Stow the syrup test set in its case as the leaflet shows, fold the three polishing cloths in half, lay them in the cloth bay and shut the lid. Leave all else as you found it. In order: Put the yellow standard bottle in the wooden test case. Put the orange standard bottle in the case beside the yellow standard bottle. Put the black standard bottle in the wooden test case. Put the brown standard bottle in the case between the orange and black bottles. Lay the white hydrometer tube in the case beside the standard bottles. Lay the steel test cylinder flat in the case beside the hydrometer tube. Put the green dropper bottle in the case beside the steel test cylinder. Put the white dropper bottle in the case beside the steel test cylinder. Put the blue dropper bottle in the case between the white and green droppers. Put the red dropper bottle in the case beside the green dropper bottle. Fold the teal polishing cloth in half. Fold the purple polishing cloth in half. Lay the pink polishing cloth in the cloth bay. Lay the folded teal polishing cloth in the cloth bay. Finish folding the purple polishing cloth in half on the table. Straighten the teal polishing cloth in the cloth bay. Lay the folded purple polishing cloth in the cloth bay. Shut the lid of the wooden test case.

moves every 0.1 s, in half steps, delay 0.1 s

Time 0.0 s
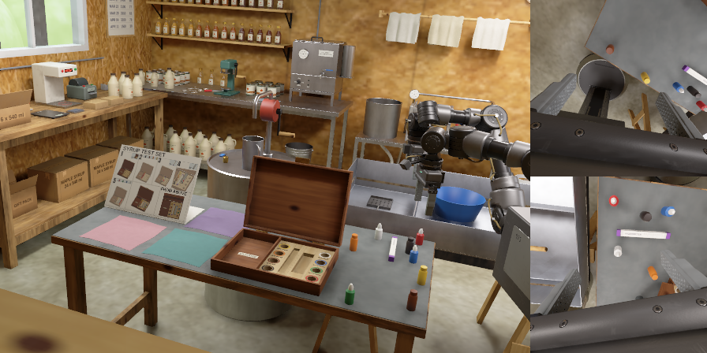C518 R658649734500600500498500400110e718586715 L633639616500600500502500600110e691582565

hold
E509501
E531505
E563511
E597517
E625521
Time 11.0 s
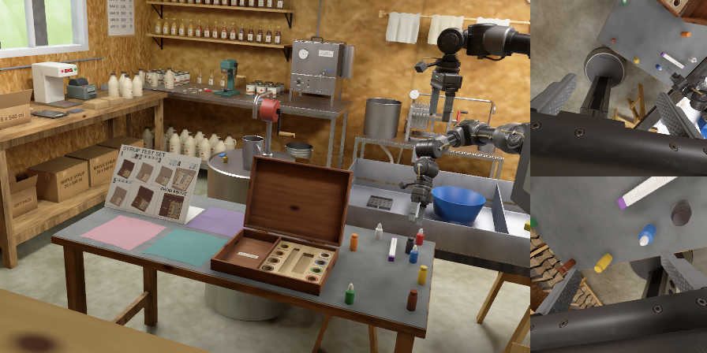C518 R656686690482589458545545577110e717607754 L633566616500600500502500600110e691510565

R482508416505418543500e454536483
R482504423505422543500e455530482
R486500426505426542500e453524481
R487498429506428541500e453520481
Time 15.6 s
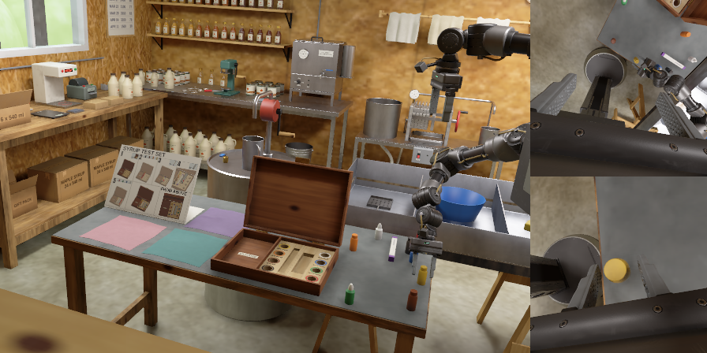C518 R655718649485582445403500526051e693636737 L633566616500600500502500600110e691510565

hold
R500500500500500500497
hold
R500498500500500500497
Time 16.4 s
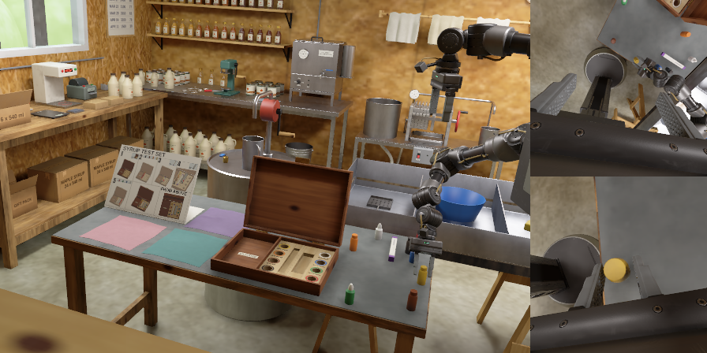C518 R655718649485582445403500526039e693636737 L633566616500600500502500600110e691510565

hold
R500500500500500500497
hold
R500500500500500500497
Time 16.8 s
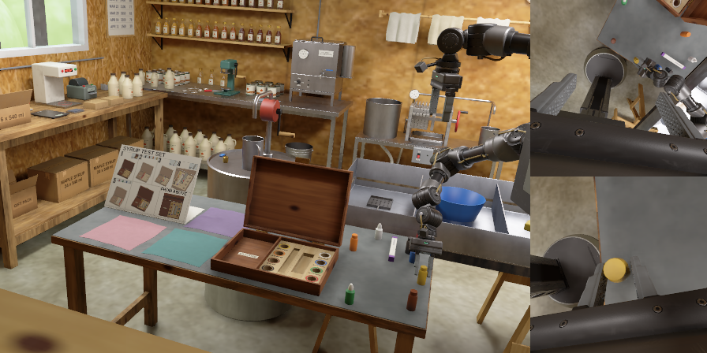C518 R655718649485582445403500526033e693636738 L633566616500600500502500600110e691510565

hold
R500500500500500500497
hold
hold
R502500499500500500497
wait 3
R500494500
R500488500
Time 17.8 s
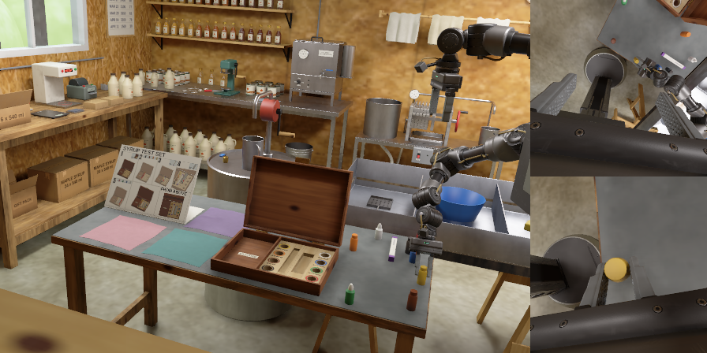C518 R656718649485582445403500526029e694636738 L633566616500600500502500600110e691510565

R497476499
R499466498
R497456499500502500500
R491450499500504500500
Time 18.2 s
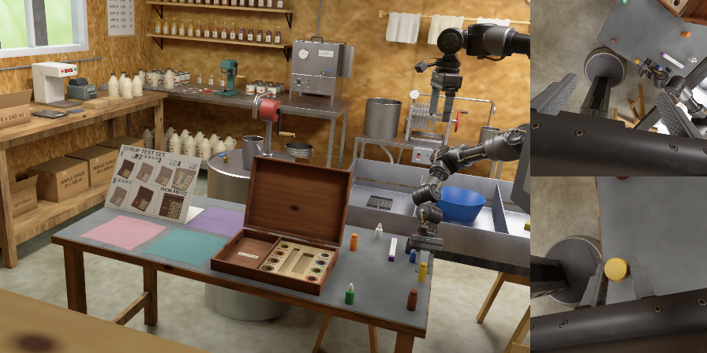C518 R655714649485582445403500526029e693634739 L633566616500600500502500600110e691510565

R475450502500510500500
R460454504500516500500
R441458505500524500500
R427462507500530500500
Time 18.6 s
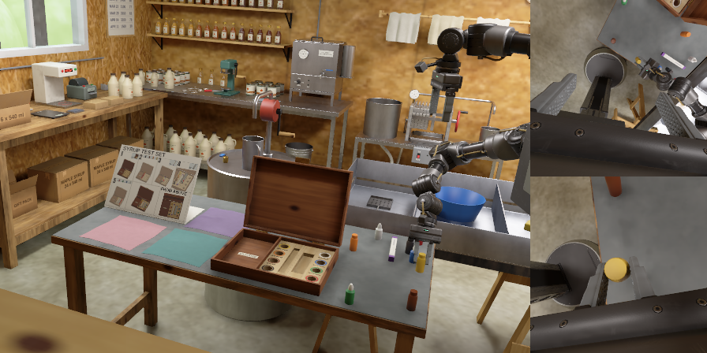C518 R651704649482582446405500532029e691629740 L633566616500600500502500600110e691510565

R414466508500536500500
R411470510500538500500
R407474511500538500500
R405478512500538500500
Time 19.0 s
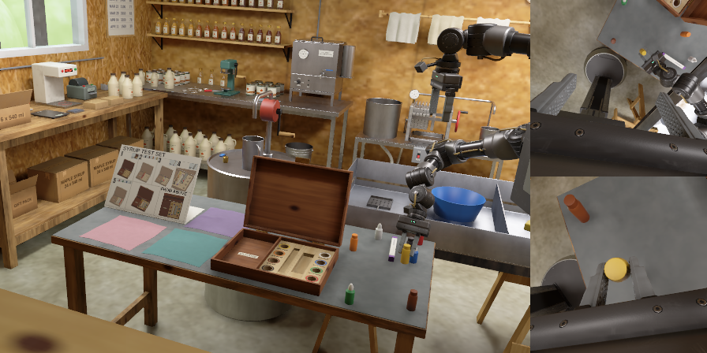C518 R635697651470582451415500553029e686628738 L633566616500600500502500600110e691510565

R405484512501538502500e459496476
R407490511501538502500
R405496512500538500500
R405498512500538500500
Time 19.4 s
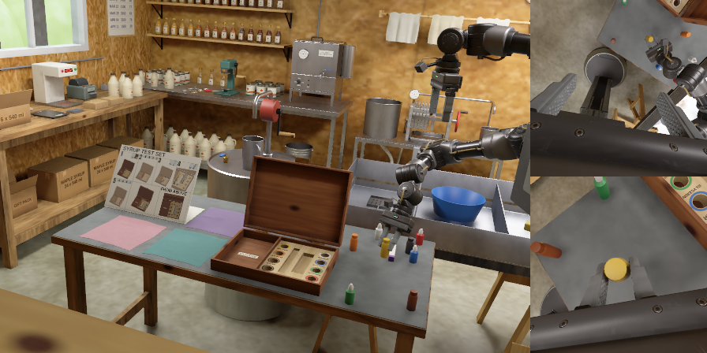C518 R619694653460582459429500571029e678627733 L633566616500600500502500600110e691510565

R406500514501538502500
R406498514501538502500
R407498516500538500500
R408498513500538500500
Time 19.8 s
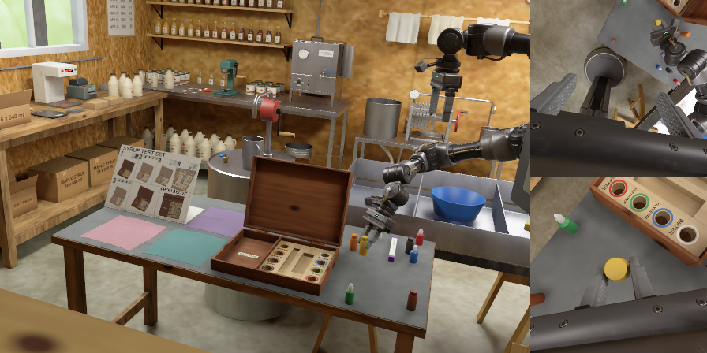C518 R597694656449582473453500588029e670629725 L633566616500600500502500600110e691510565

R408498513501538502500
R412500513503536501500
R425498512502532499500
R439498509500526500500
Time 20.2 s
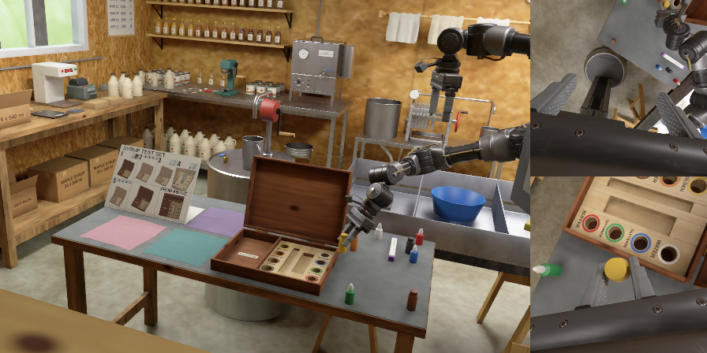C518 R579694659444582487477500597029e660629715 L633566616500600500502500600110e691510565

R457498507501518502500
R472498505501512502500
R488500503
hold
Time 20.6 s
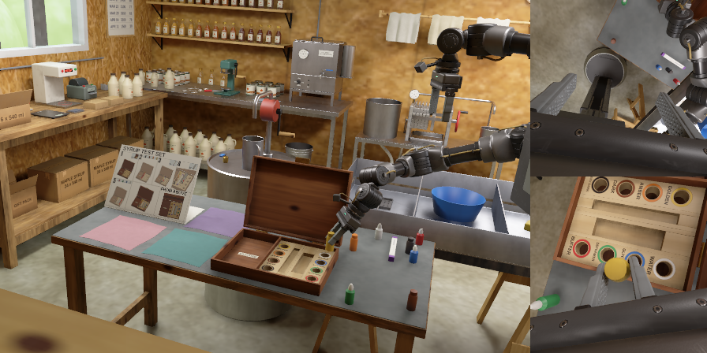C518 R569694661443582495491500600029e655629707 L633566616500600500502500600110e691510565

hold
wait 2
R501498502
R502498504 B500500502
R502498504 L501500497 B500500503
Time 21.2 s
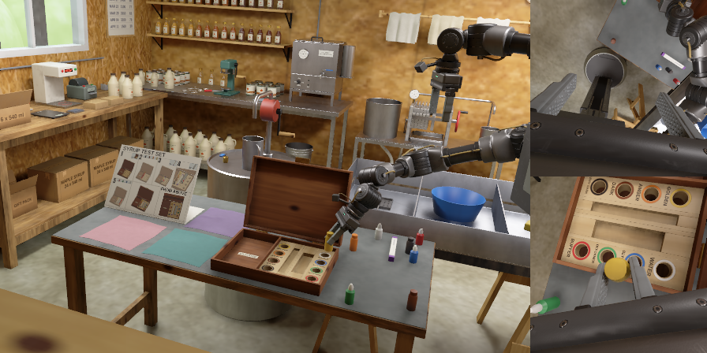C518 R569694661443582495492500600029e655629707 L633566616500600500502500600110e691510565

R502500504 L500500496 B500500505
R502500506500502500500 L500500494500498500500 B500500506
R503500507 L500498494 B500500507
R505498513500502500500 L500498494 B500500507
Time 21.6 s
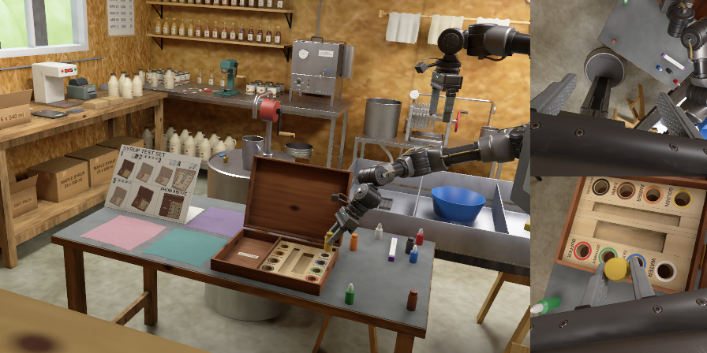C518 R568694660443582495491500600029e654629707 L633566614500600500500500600110e691510564

R507500517500502500500 L500500496 B500500509
R508500520500504500500 L500500496500498500500 B500500510
R509500522500504500500 L500500496 B500500511
R509498524500504500500 L500500494 B500500512
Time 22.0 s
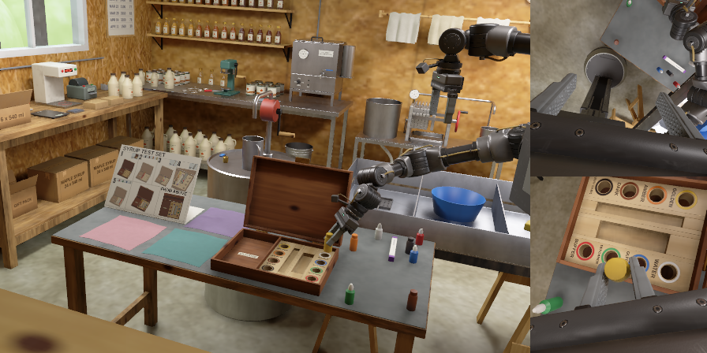C518 R568694658443582494490500600029e652629706 L632566610500600500497500600110e692510562

R512498527500504500500 L500500494 B500500514
R511498530500506500500 L502500493 B500500515
R512500534500506500500 L501500496500498500500 B500500515
R512500536500506500500 L501500497 B500500516
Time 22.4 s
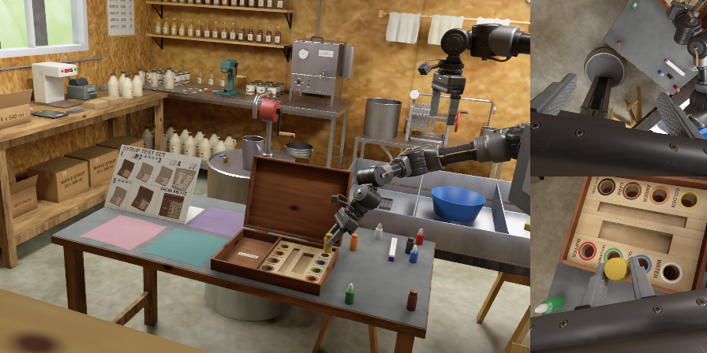C518 R567694657443582494489500599029e651629707 L631566605500600500493500600110e693509559

R516500541500506500500 L501498497 B500500517
R515498541500506500500 L501498496 B500500518
R516498545500508500500 B500500519
R518498547500508500500 L501500496 B500500520
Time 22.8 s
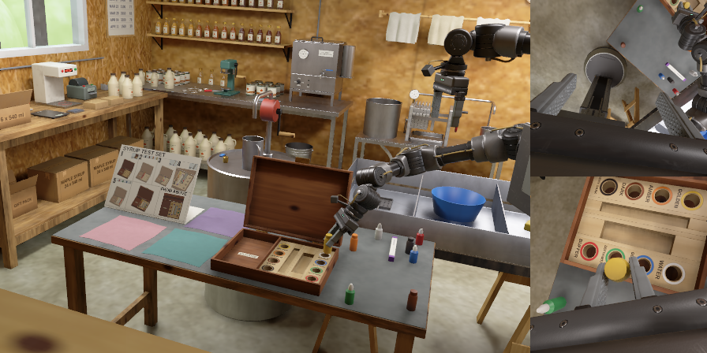C518 R567694656443582493489500599029e649628708 L631566599500600500487500599110e696509556

R519500547500508500500 L500500494500498500500 B500500521
R519500551500508500500 B500500521
R519500553500508500500 B500500522
R519500557500510500500 L502500498 B500500522
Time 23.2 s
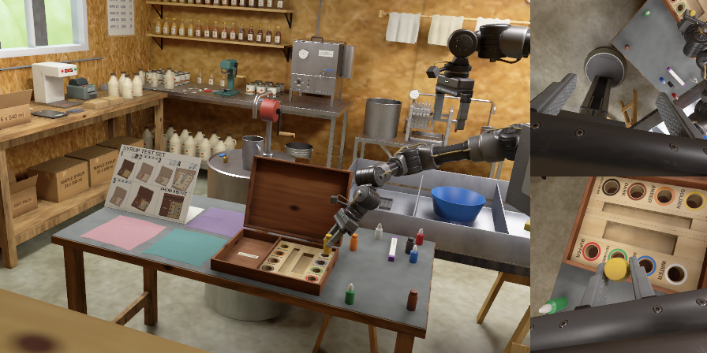C518 R567694655443582493488500599029e646627709 L631566591500600500480500598110e698509553

R520498557500510500500 L502500498 B500500523
R521498559500510500500 L501500496 B500500523
R522500559502510500500 B500500524
R521500559502510500500 L501500496500498500500 B500500524
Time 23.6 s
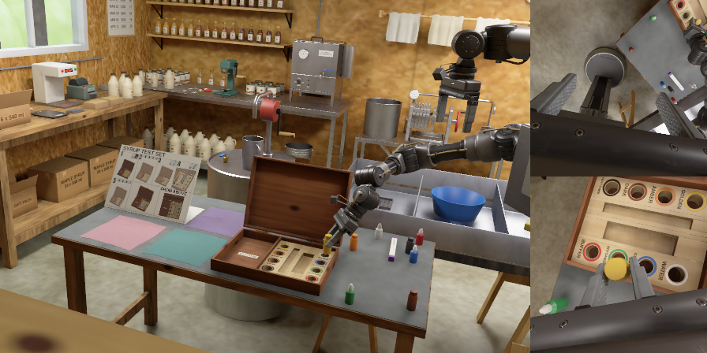C518 R567694655443582493488500599029e644626710 L632566583500600500474500596110e701509550

R522500562500510500500 B500500525
R523500564500510500500 B500500525
R525500566500510500500 L502498498 B500500526
R523498564500510500500 B500500526
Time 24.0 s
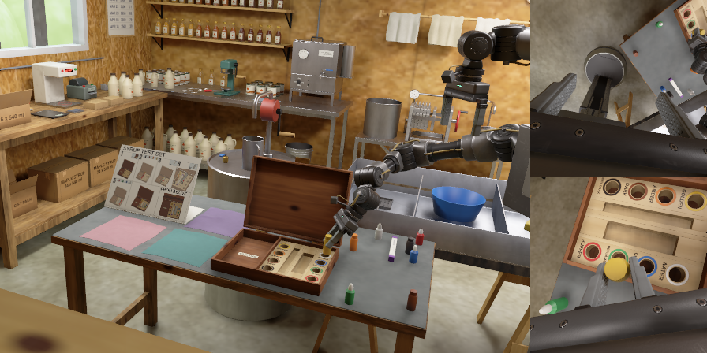C518 R567694654443582493488500599029e641624711 L633566575500600500466500594110e705509546

R524500567500510500500 B500500526
R523498567500512500500 B500500526
R523500568500512500500 L500500498 B500500526
R524498568500512500500 B500500526
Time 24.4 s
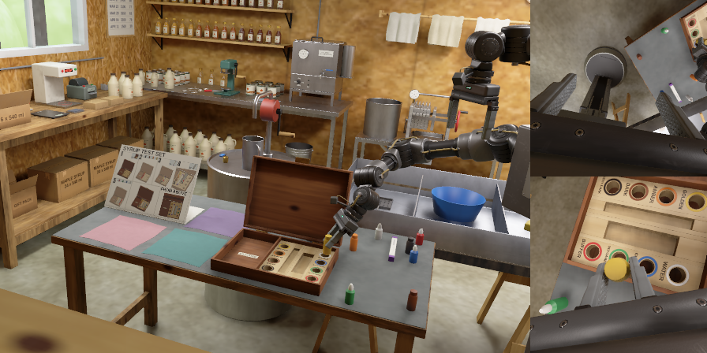C518 R567694654443582493488500599029e639621711 L635566566500600500459500591110e709508543

R525500568500510500500 B500500526
R524498569500510500500 B500500526
R524500567500510500500 L502500500 B500500526
R525498568500512500500 B500500526
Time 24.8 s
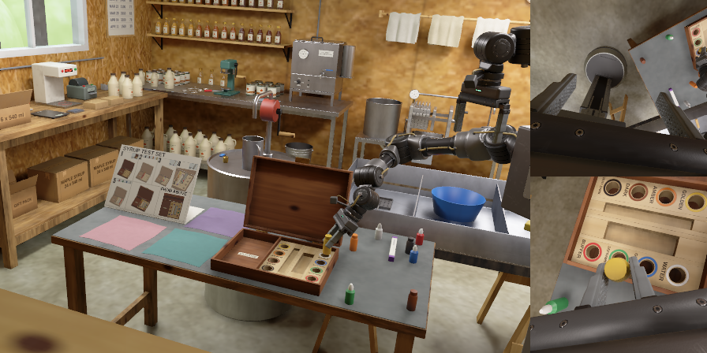C518 R567694654443582493488500599029e636616712 L638566557500600500452500588110e713509540

R526500569500512500500 B500500525
R524498569500512500500 B500500525
R523500568500510500500 L500500500 B500500525
R523500566500510500500 B500500524
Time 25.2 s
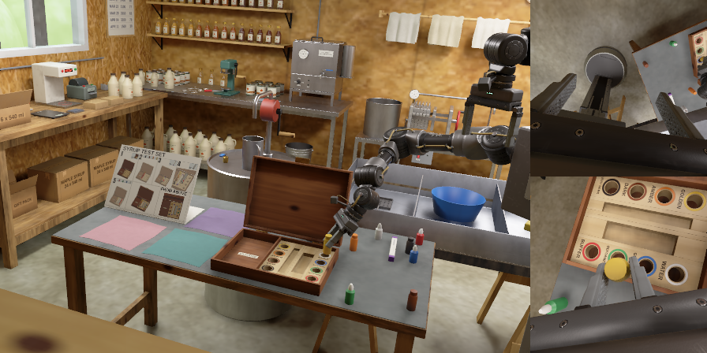C518 R567694655443582493489500599029e634610711 L641566551500600500447500585110e717508538

R524500565500510500500 L500500502 B500500523
R525498564500510500500 B500500523
R524498562500510500500 B500500523
R522498560500510500500 L500500500 B500500522
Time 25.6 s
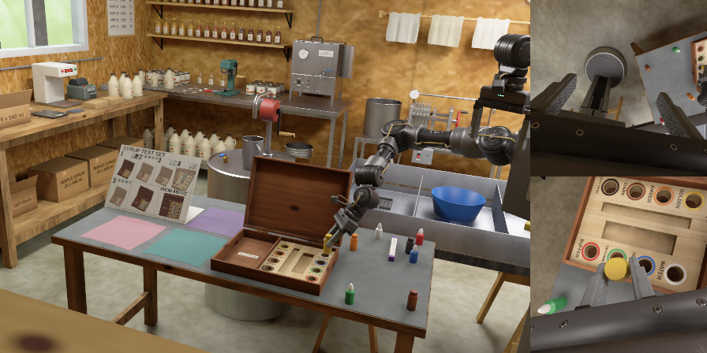C518 R567694655443582493489500599029e631604710 L644566543500600500440500580110e721509537

R521500558500510500500 L500500502500502500500 B500500521
R521500557500510500500 B500500520
R520498555500510500500 L499500504 B500500519
R521500556500508500500 B500500519
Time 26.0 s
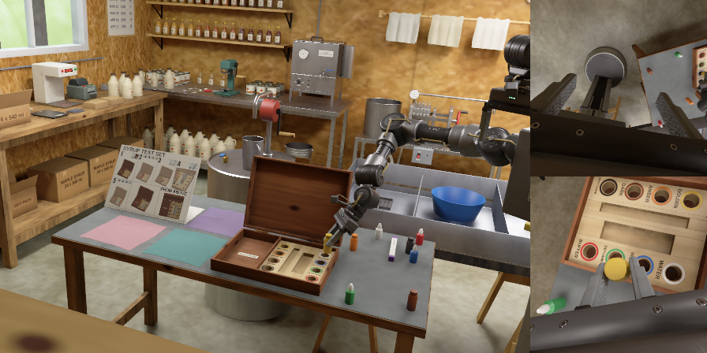C518 R567694656443582494489500599029e628597707 L648566537500600500436500577110e725509535

R520500552500508500500 L499498502 B500500518
R518500550502508501500 L499498502 B500500517
R517498546502508501500 L499500502 B500500516
R517498544500506500500 L499500504500502500500 B500500515
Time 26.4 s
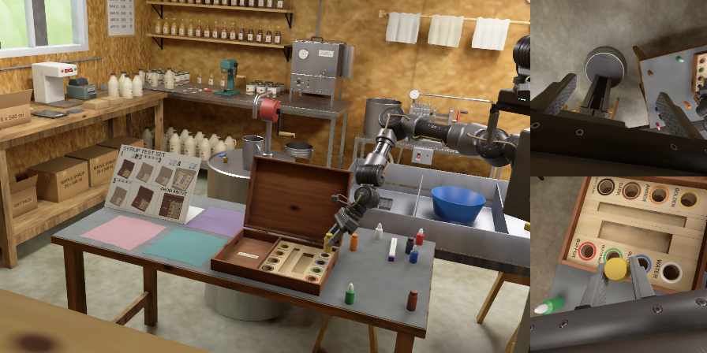C518 R568694658443582494490500600029e626591704 L651566533500600500432500573110e728509535

R516498544500506500500 L499500504 B500500514
R515500540500506500500 L499500504 B500500512
R515500538500506500500 L499500504 B500500512
R515500534500506500500 L499500504500502500500 B500500511
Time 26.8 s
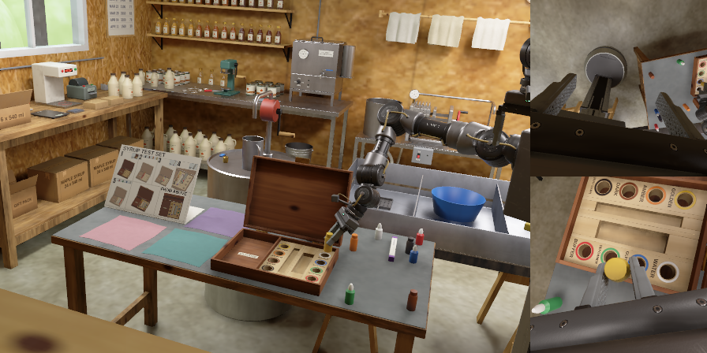C518 R568694659443582495490500600029e624587701 L653566529500600500430500571110e730509534

R511498530500506500500 B500500510
R510498528500506500500 L499500502 B500500508
R511500526 L497500503 B500500507
R510500524500504500500 B500500506
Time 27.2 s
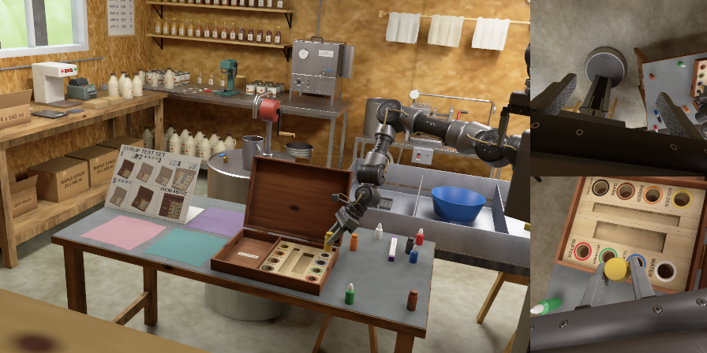C518 R568694660443582495492500600029e622583698 L655566527501600500428500570110e731509534

R507498520e509494508 L498500504500502500500 B500500505
R506498516 L498500504 B500500504
R506498511500502500500 L498500504
R507500510 L498498504
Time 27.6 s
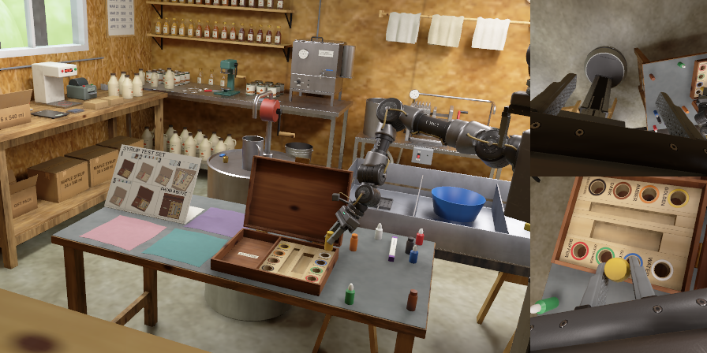C518 R569694662443582495492500600029e622582698 L655566527501600500428500569110e732510534

R497500488500498500500 L498498504500502500500
R493500482 L498500504 B501500498
R498498486 L496500505 B502500496
L494500504499502502500 B504500493
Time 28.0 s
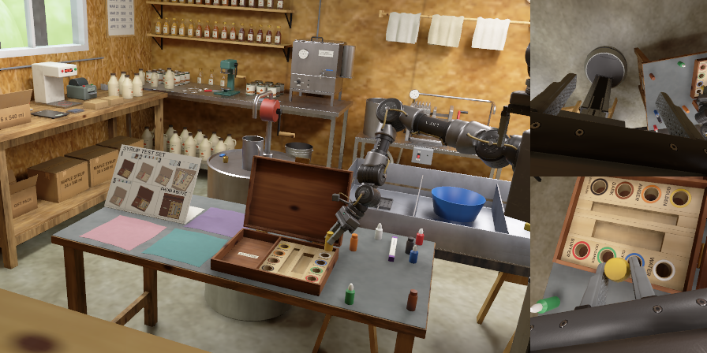C518 R569694660443582495491500600029e621583697 L655566527501600500428500570110e731510535

R505498498500498500500 L495500507 B505500491
R504500495 L495500507500502500500 B506500489
R504500491500496500500 L495500507500502500500 B506500487
R502500486500496500500 L495500507500502500500 B507500485
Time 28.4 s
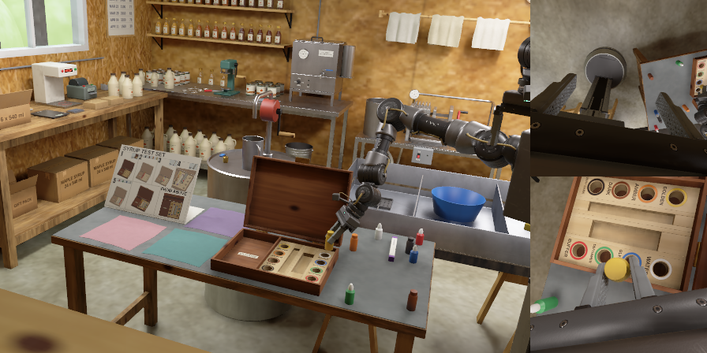C518 R570694663443582496493500600029e622582699 L651566530500600500431500572110e728510534

R501500481500494500500 L497500507500502500500 B509500483
R501498477500494500500 L498500506 B510500482
R500498472500494500500 L497500503500502500500 B510500480
R499498468500494500500 L497500503 B511500479
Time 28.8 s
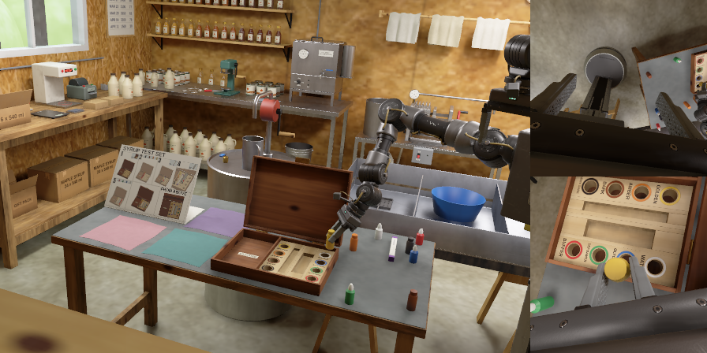C518 R571694665443582497494500600029e624583702 L644566533500600500435500576110e721511534

R500500468500492500500 L499500504500502500500 B512500478
R499500466500490500500 L499500504 B512500478
R499500464500490500500 B512500476
R499498460500490500500 L499500502 B513500475
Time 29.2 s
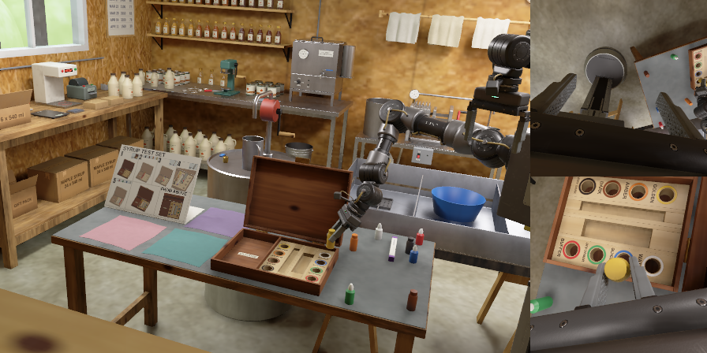C518 R571694666443582497495500600029e627585705 L636566537500600500441500581110e714511532

R498498460500490500500 L499500504500502500500 B513500475
R497498456500490500500 B513500475
R496500456500490500500 B513500475
R495500456500490500500 B513500475
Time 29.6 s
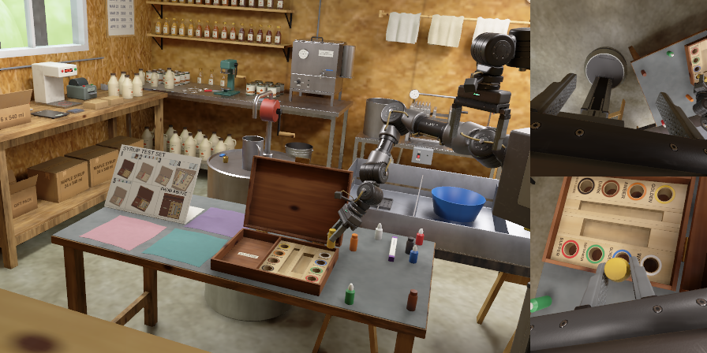C518 R572694667443582497495500600029e629588709 L628566542500600500448500585110e705511532

R496500456500490500500 B513500475
R496498455500490500500 B513500475
R495498457500490500500 B512500476
R492498454500490502500 L500500498 B512500478
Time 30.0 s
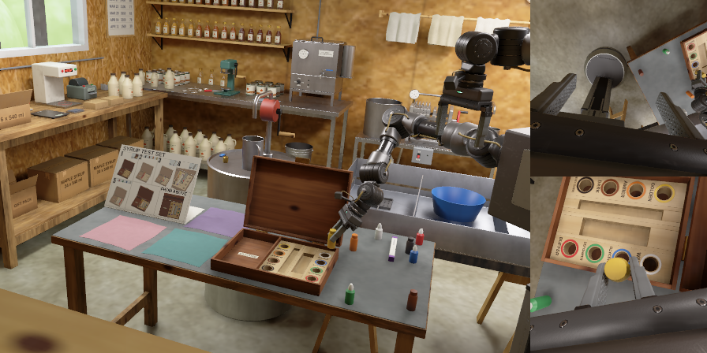C518 R572694667443582498495500600029e632592712 L621566547500600500454500589110e696511531

R495500457500490502500 L502498496 B511500479
R495500457500490500500 L503498494502498500500 B511500480
R494500459500492500500 L503500494 B510500481
R493498461500492500500 L502500494500498500500 B509500483
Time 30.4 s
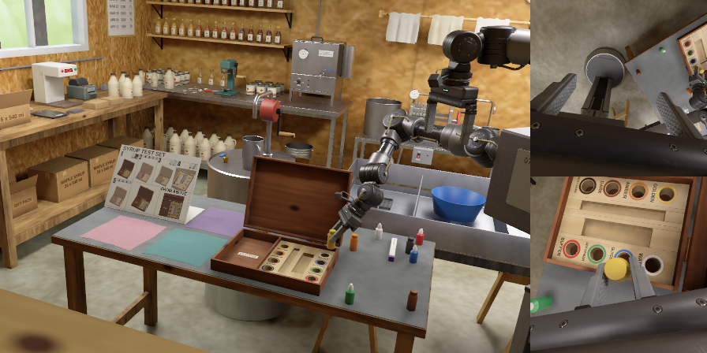C518 R572694666443582497495500600029e634596714 L615566551500600500459500591110e689511530

R494498464500492500500 L502500494 B508500484
R494498468500492500500 L504498494 B507500487
R493498470500494500500 L504498494500498500500 B506500488
R493500472500494500500 L502500490 B505500491
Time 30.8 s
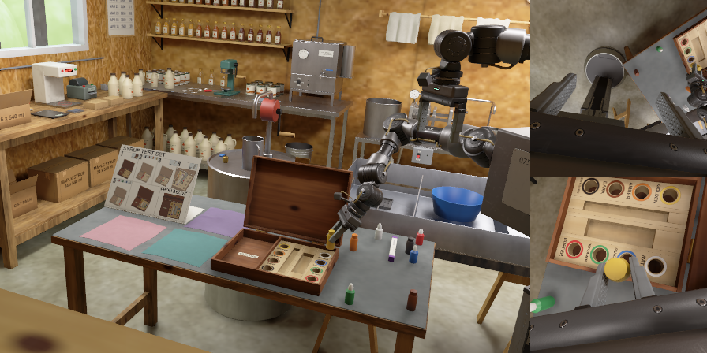C518 R571694664443582497494500600029e634599715 L610566554500600500463500593110e684511530

R493498476500494500500 L502500490500498500500 B504500493
R494498478 L502500490500498500500 B503500495
R494498482500496500500 L504500492
R496498486 L504500492500498500500
